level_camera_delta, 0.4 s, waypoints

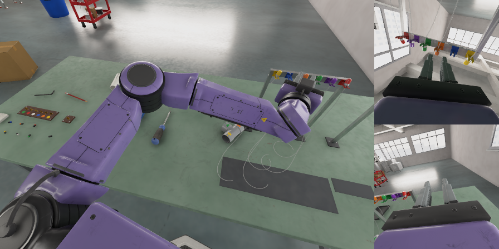R 596 261 335, 25 0 97, 97 0 -25, 30. L 350 293 421, 57 0 82, -82 0 57, 22. Base. Head 25 50. Camera 616, 0 77 64, 100 0 0

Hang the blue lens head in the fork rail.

R499500500 L350540507455478507500 B500500500
